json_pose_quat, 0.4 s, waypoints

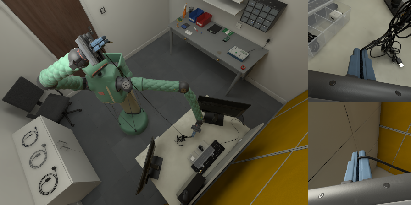R 459 452 1475, 14 82 56, 51 42 -75, 2. L 426 935 95, 80 -39 -45, -43 -90 2, 3. Camera 869 700 1815, -45 -13 -89, -8 99 -10
{"right": {"position": [0.459, 0.452, 1.475], "rotation": [0.841, -0.466, -0.063, -0.266], "gripper": 0.002}, "left": {"position": [0.426, 0.935, 0.095], "rotation": [0.124, 0.831, -0.181, 0.511], "gripper": 0.003}}

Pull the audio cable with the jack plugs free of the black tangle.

{"right": {"position": [0.460, 0.483, 1.451], "rotation": [0.853, -0.455, -0.051, -0.252], "gripper": 0.000}, "left": {"position": [0.413, 0.951, 0.071], "rotation": [0.132, 0.843, -0.213, 0.476], "gripper": 0.000}}
